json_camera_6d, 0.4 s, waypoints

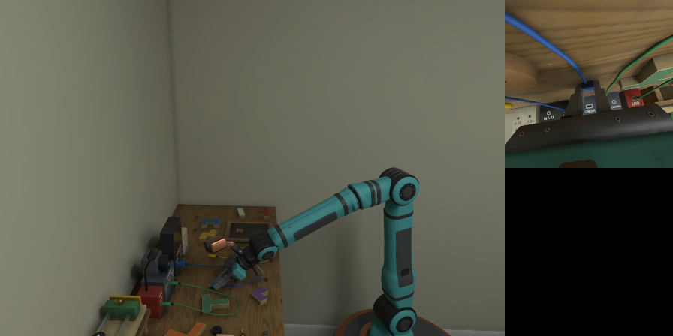R -128 420 1358, -74 65 18, 6 32 -94, 20. Camera 1731, 2 -95 -32
{"arm": {"position": [-0.128, 0.420, 1.358], "rotation": [0.670, 0.688, 0.279, 0.060, 0.324, -0.944], "gripper": 0.020}}

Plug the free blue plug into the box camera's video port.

{"arm": {"position": [-0.132, 0.272, 1.311], "rotation": [0.669, 0.696, 0.259, 0.035, 0.320, -0.947], "gripper": 0.000}}
